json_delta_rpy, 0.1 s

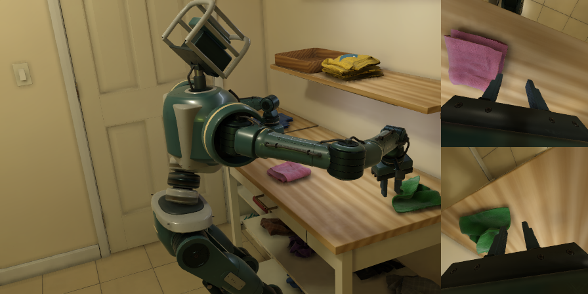R 528 -289 860, 17 22 -96, -97 22 -12, 32. L 387 251 848, 1 -4 -100, -10 99 -4, 49. Base. Camera -376 -1358 1524, 30 89 -33, 93 -35 -9

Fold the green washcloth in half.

{"right": {"position": {"x": 5.7, "y": -1.1, "z": -3.8}, "rotation": {"roll": 0.0, "pitch": -0.2, "yaw": -0.7}}}
